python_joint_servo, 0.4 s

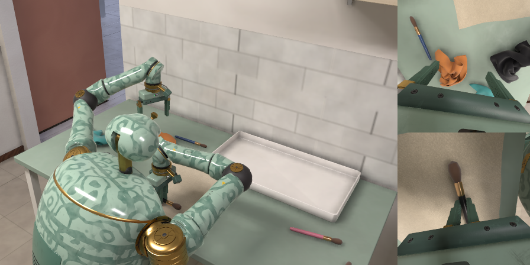R joints 121 -5 -88 107 -114 107 -27, 372 92 23, -1 0 -100, -96 -27 1, 14. L joints 144 61 -97 89 -132 146 -124, 546 387 181, -1 -1 -100, -99 12 1, 110. Torso joints 110. Base. Camera -290 -861 972, 57 65 -50, 76 -64 2
right.servo_j([2.120, -0.088, -1.538, 1.874, -1.991, 1.862, -0.470])
right.gripper.move(0.014)
left.servo_j([2.516, 1.056, -1.689, 1.557, -2.302, 2.547, -2.167])
left.gripper.move(0.110)
torso.move(0.110)
base.move(0.000, 0.000, 0.000)

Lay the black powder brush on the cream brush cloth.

right.servo_j([2.113, -0.088, -1.545, 1.879, -1.996, 1.856, -0.463])
right.gripper.move(0.010)
